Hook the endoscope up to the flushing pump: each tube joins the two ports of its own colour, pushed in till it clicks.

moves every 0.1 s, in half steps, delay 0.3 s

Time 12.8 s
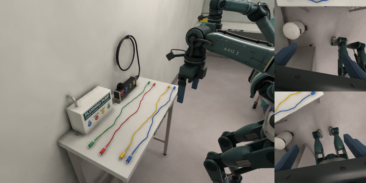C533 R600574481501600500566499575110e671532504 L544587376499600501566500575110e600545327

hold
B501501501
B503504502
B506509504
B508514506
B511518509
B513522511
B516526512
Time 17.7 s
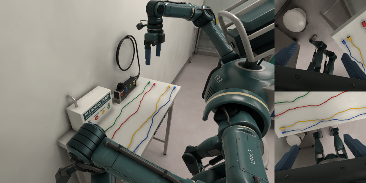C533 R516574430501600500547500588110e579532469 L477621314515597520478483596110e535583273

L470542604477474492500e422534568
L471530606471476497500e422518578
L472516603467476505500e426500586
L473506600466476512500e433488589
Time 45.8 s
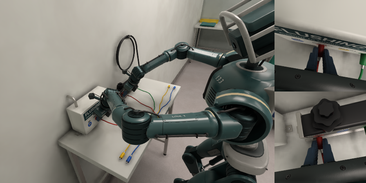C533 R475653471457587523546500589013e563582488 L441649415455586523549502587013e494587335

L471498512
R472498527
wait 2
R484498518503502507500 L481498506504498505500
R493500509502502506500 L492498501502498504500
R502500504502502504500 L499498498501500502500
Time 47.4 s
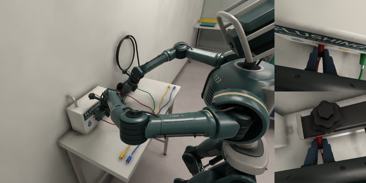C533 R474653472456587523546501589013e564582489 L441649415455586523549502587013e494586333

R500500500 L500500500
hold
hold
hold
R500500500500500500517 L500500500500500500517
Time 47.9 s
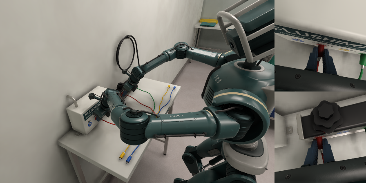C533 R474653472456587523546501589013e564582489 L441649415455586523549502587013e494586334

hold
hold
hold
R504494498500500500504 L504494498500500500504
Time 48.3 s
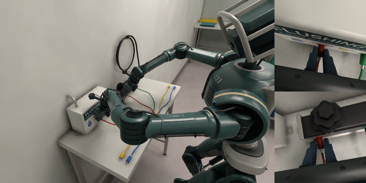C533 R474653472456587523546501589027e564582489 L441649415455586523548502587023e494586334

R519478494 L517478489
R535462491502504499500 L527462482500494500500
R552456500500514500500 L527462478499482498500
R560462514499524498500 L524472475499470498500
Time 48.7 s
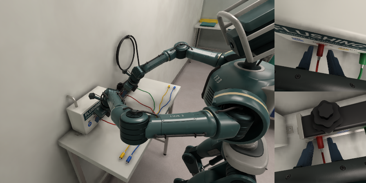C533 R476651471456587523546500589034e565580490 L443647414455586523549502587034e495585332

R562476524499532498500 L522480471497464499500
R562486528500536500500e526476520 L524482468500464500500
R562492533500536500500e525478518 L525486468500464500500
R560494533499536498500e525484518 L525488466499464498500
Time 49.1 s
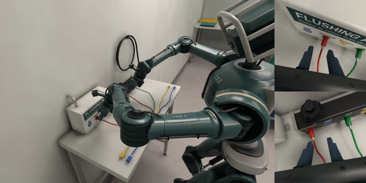C533 R488643473460587530560500580034e571573495 L448640408451586514530502595034e495581329

R561498535499538498500e526490520 L524492464499464498500
R561498535500538500500e526492520 L525496461500464500500
R561498535500536500500e525492518 L525498461498464501500
R561500535500536500500 L526500463497464499500
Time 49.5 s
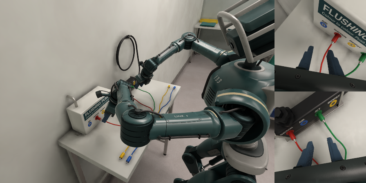C533 R501641481470587540580500560034e577570500 L454638401449586501503501600034e496579327

R561500535499536498500 L526502463499464498500e502492495
R562502534499536498500 L525502461500462500500
R562502533502536499500 L527502462500464500500
R562504533502538499500 L527502462499464498500
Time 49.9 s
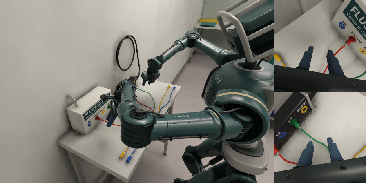C533 R515641489482587546594500535034e583569504 L460638392451586487475501597034e496578325

R562506533500538500500 L526504463499464498500
R562506533500536500500e534500518 L526506463497464499500
R561508531499536498500e533500516 L528506464498464501500
R559506531499536498500e533504516 L528506464500464500500
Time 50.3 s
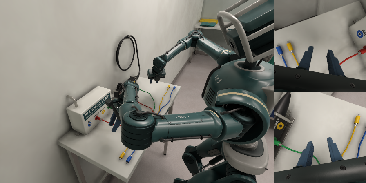C533 R529642496496587550600500507034e590569509 L465638384457586474450500586034e497578323

R561508531500536500500e536508517 L528506464500464500500
R562508533500536500500e540508518 L528506464499464498500
R561508531500536500500e539508516 L528508464499464498500
R557506528500536500500e539508514 L525506468500466500500
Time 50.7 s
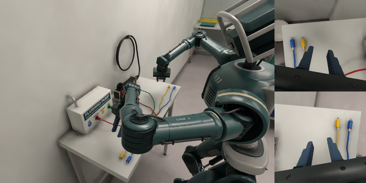C533 R542643503510587549598500480034e598570513 L472640376465586464428500569034e497579321

R546506522500528500500e530504509 L521506474500472500500
R530504515499518498500e520506507 L515504483500482500500
R514502507e510502502 L507502491500492500500
R503500501500502500500e503502501
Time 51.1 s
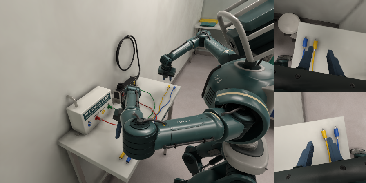C533 R554645509522587545590500456034e606572516 L477641369475587457413500549034e498581318

Re497500499
R500500500
hold
R501504502 L497504499
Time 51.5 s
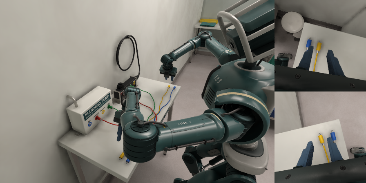C533 R556645510524587544588500453034e608572516 L478641367477587456411500546034e498581317

R502518506500494500500 L495520493
R505536511500488500500 L495536487
R505546513500486500500 L495544487
R505550513500486500500 L495550489
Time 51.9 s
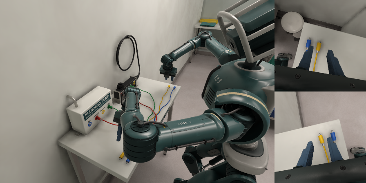C533 R556647511523587544589500454034e608573516 L477643367477587456411500546034e498582317

R504554509 L496554491
R502550506500496500500e497536503 L497550493e498514505
R501536502 L499536498
R501520502 L500520500
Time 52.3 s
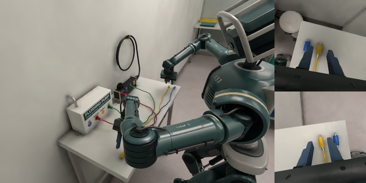C533 R558658513519587546593500462034e609578517 L476654364477587456411500546034e498587316

hold
R500502500
hold
hold
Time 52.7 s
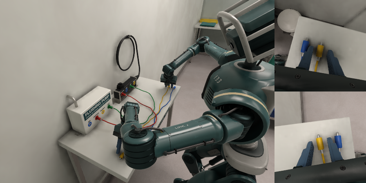C533 R558663514519587546593500463034e608582518 L476660364477587456411500546034e498588317

R500504500500500500490 L501506497500502500490
R500506500500500500466 L500510496500500500466
R499506503 L500508496
hold
hold
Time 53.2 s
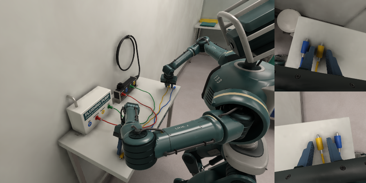C533 R558663513519587546593499463023e608582518 L476661363476587456412499547019e498588317

hold
hold
R494486502 L498480505499502498500
R489464500501496502500 L496456510499506498500
R487448499500484500500 L494444516500518500500
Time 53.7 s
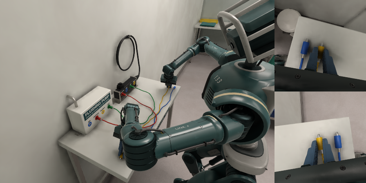C533 R558663513519587546593499463013e608582518 L476661363476587456411499546013e498588316

R486446497502472499500 L494444516500532500500
R481448497500466500500 L492446521500538500500
R479452496500464500500 L489448526500538500500e503470501
R474454496500464500500 L487452531500538500500
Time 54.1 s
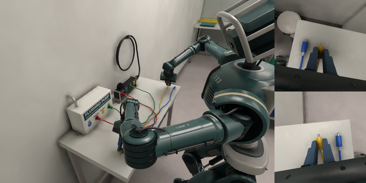C533 R556655513515587548596500471013e611578518 L475651366473587458416500555013e499584315

R467456494500466500500 L488458538500538500500
R462462492500466500500e498476494 L486464545501536502500
R459466489500466500500e493478494 L486470549501536502500
R454472489500466500500 L485476552500538500500
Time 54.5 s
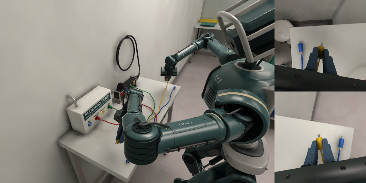C533 R550644513501587550600500498013e614574518 L473640372462586467436501577013e499579316

R450480489500466500500 L484482555500538500500
R446488486500464500500 L484490559502538499500
R444492487500464500500 L486496558502538499500
R444496487501466502500 L486500560500538500500e494496522
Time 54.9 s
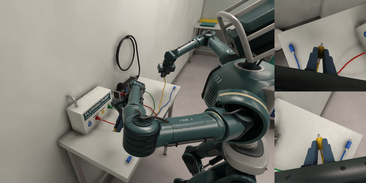C533 R541637510488587548597500524013e612571517 L470634383454586479460501592013e498576320

R446502486501466502500 L486502560501536502500e495494524
R446506486500466500500 L486506558503536501500e496498526
R446508486500466500500 L486508558502538499500
R446512486500466500500 L485512556500538500500
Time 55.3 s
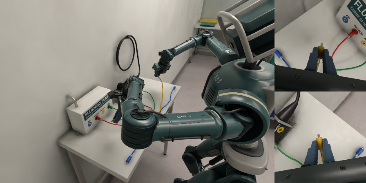C533 R528636507476587544587500549013e607571516 L467633396450586492488502599013e497575326

R448518490500464500500e478504494 L485516556500538500500
R451524492498464501500 L486522554503538501500
R456528493498466501500 L486528549503538501500
R460536493500468500500 L486536543500536500500
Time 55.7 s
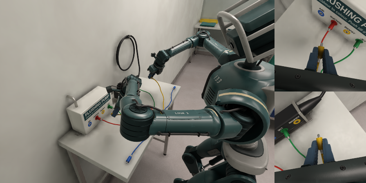C533 R517639504466587536571499570013e601572514 L463635409450586506517502599013e495577331

R466544497501470502500 L484544535500532500500
R477546503501482502500 L486548523500518500500
R487540505500494500500 L489544511
R494524502 L494526502
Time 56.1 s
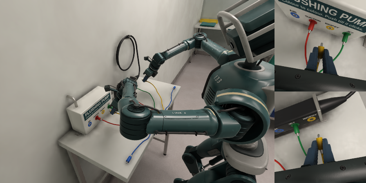C533 R507646503458587525551500586013e598576514 L460642419454586520543503590013e494582334

hold
hold
L500498500
R498500501 L498498501
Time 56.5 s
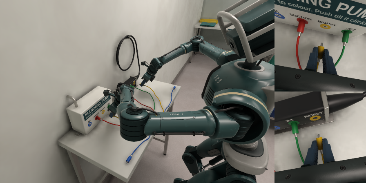C533 R504653503456587523546500589013e596579513 L458650422455586522548503588013e494585336

R489498505 L490498507e500492506
R480498509e483494492 L479498513502502499500
R473500514 L474498515
R474500515 L474498515
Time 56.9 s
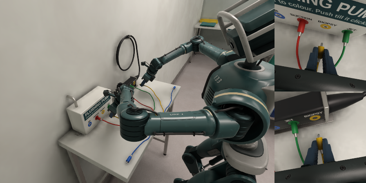C533 R504653503456587523546500589013e595580513 L458649422455586522548503588013e494585337

R478502514 L478500514
R481498510 L481500510
R485500506 L486500508501500502500
R489500505 L489500505
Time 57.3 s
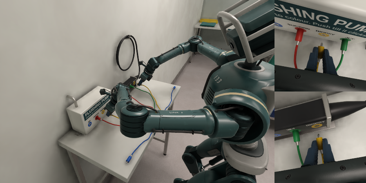C533 R499653506456587523546500589013e591580511 L452649425455587523549502587013e494585341

R492500506 L489500505
R490500507 L489500505
R488498507501500502500 L485498506502500504500
R485498511502500504500 L480498509
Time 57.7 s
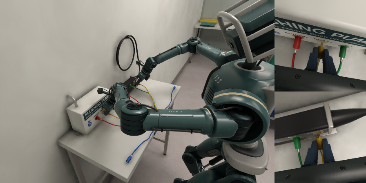C533 R495653508456587523546500589013e589580510 L449649426455586523549502587013e494586343

R479498513 L476498510
R474498515502500506500 L472496512502498506500
R471498519 L467496514
R466498521505500507500 L461496516506500508500
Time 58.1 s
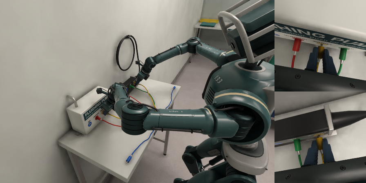C533 R495653508457587522546500589013e588581510 L448649427456587523549502587013e494587344

R466498523 L461498516
R468498522504500509500
R473498518 L466496512
R473498518
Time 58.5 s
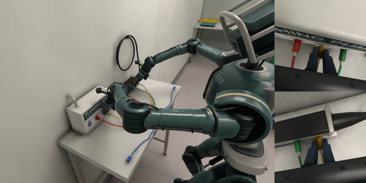C533 R494653509457587523546499589013e586582509 L448649427456587522549502587013e494587345

hold
hold
R483498511502500506500 L477496508503500507500
R493498505 L488498503502500506500
R501500502502500504500 L498498501502498504500
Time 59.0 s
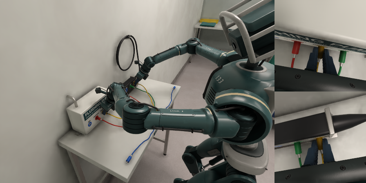C533 R493653509457587523546500589013e587582509 L447649428456587523549502587013e494587345

R506500498500500500500e505492502 L506498498501498502500
R506500498e502488499
Re500498500
hold
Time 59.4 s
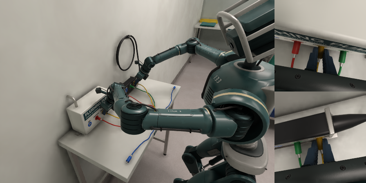C533 R493653509456587523546500589013e588581510 L447649428455586523548502588013e494587344

R507500497
hold
R502498499500500500500 L502498499500500500500
hold
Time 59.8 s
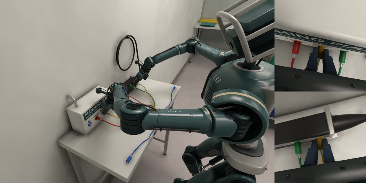C533 R493653509456587523546500589013e588580510 L447649428454586523548502588013e494587344

hold
hold
R502498499 L502498499
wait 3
R500498500500500500517 L500498500500500500517
hold
hold
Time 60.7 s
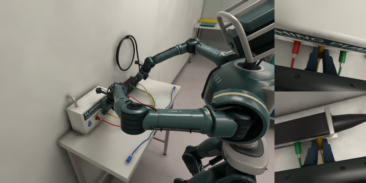C533 R493653509456587523546500589013e588581510 L447649428454586523548502588013e494587344

L500502500
R500500500500500500504 L500502500500500500504
R511488495 L510488493
R527470486 L523468484
